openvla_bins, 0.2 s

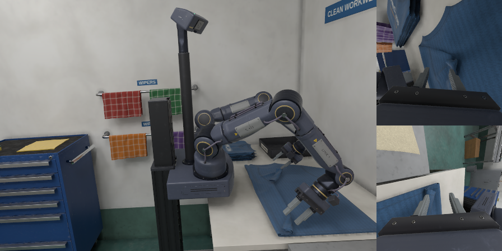R 380 332 913, -66 73 18, -75 -64 -14, 50. L 507 210 1401, -54 64 54, 64 73 -22, 50. Base. Camera 1420, -7 -97 -22

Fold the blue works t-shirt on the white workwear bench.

135 117 125 128 128 128 115 133 117 122 128 128 128 115 128 128 128
